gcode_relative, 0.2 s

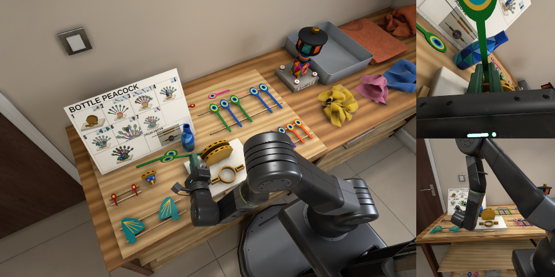R 462 344 119, 94 -30 -17, 0 -49 87, 9. Base. Camera 62 513 944, 46 -27 -85, -48 -88 2

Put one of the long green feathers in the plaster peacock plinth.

G91 G1 X-0.1 Y-8.5 Z-5.1 A0.0 B0.0 C0.0 S0.0
